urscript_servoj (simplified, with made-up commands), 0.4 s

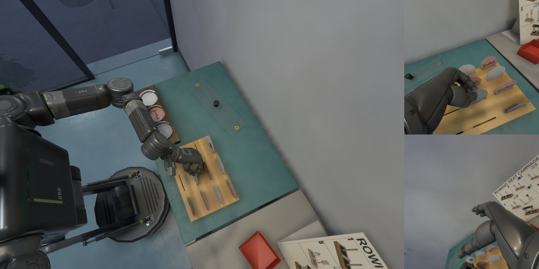R joints 22 60 28 111 -87 61 -109, 462 -371 427, 41 90 -13, 91 -41 0, 96, tips 15 -12 123, 21 106 124, 4 106 125, -13 107 122, -28 104 102. L joints 71 13 -75 98 40 -75 91, 491 -108 107, -7 -42 -90, -100 -2 8, 0, tips 16 -41 123, 24 -53 125, 6 -53 125, -10 -41 64, -21 -40 58. Torso joints 271. Base. Camera 472 -249 840, 13 36 -92, 93 -37 -1
right: servoj([0.3841, 1.0390, 0.4855, 1.9323, -1.5185, 1.0685, -1.8996])
right: rq_move(0)
right: set_thumb([0.015, -0.012, 0.123])
right: set_index([0.021, 0.106, 0.124])
right: set_middle([0.004, 0.106, 0.125])
right: set_ring([-0.013, 0.107, 0.122])
right: set_little([-0.028, 0.104, 0.102])
left: servoj([1.2427, 0.2281, -1.3167, 1.7108, 0.6913, -1.3137, 1.5929])
left: rq_move(255)
left: set_thumb([0.016, -0.041, 0.123])
left: set_index([0.024, -0.053, 0.125])
left: set_middle([0.006, -0.053, 0.125])
left: set_ring([-0.010, -0.041, 0.064])
left: set_little([-0.021, -0.040, 0.058])
set_torso([0.271])
set_base([0.000, 0.000, 0.0000])

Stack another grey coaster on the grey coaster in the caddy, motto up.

left: servoj([1.3159, 0.3368, -1.2163, 1.7031, 1.0351, -1.4753, 1.5045])
left: set_thumb([0.017, -0.055, 0.118])
left: set_index([0.022, -0.045, 0.122])
left: set_middle([0.005, -0.045, 0.121])
left: set_ring([-0.010, -0.041, 0.060])
left: set_little([-0.020, -0.040, 0.055])
set_base([0.000, 0.000, -0.0001])
